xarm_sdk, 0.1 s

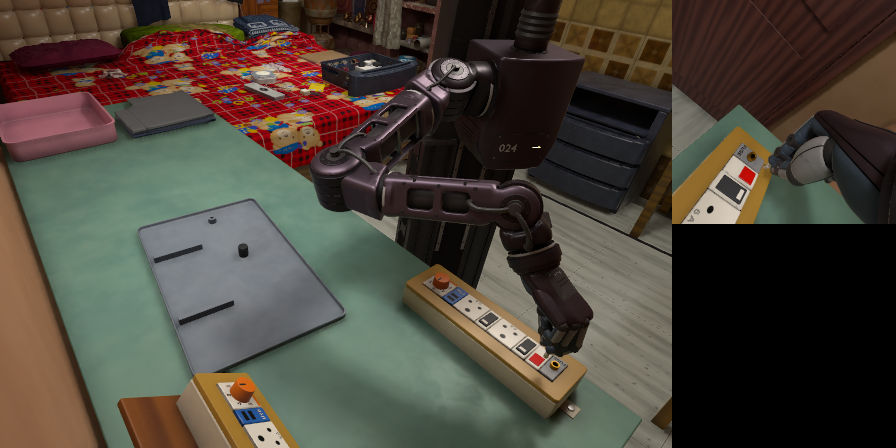R 514 -134 107, 7 0 -100, 87 49 6, 0, tips 12 34 104, 20 40 105, 5 45 105, -8 34 53, -18 33 48. Base. Camera 845 -505 568, -80 15 -58, 15 99 4
arm.set_servo_cartesian([514.1, -133.8, 106.5, 176.5, 2.3, 118.9])
arm.set_gripper_position(0)
arm.move_thumb(12.4, 34.3, 104.3)
arm.move_index(19.8, 39.7, 104.8)
arm.move_middle(5.3, 44.8, 105.5)
arm.move_ring(-8.3, 33.8, 52.9)
arm.move_little(-17.8, 32.9, 48.0)
base.move(0.0, 0.0, 0.0)

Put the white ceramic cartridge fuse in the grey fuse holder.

arm.set_servo_cartesian([519.0, -113.3, 99.7, 176.2, 2.5, 119.7])
arm.move_thumb(13.3, 38.4, 103.0)
arm.move_index(19.7, 39.5, 104.6)
arm.move_middle(5.2, 42.5, 104.4)
arm.move_ring(-8.4, 33.9, 53.1)
arm.move_little(-17.6, 32.9, 48.0)
